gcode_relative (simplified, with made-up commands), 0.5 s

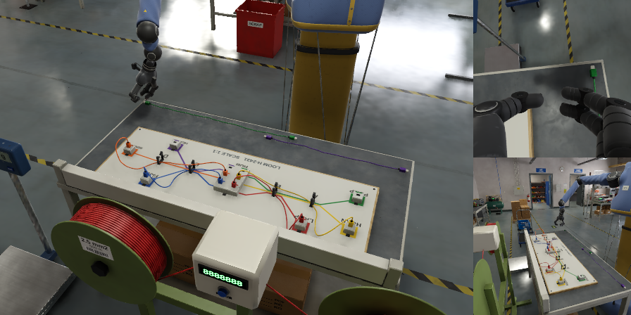R 353 -878 121, -3 -36 -93, -92 38 -12, 27, tips 0 -26 158, 15 24 160, -15 24 160. Base. Camera 1975 -197 1184, -76 -10 -64, -13 99 0

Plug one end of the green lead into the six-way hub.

G91 G1 X-88.9 Y-14.8 Z-42.2 A-5.6 B14.6 C15.4 S26.8
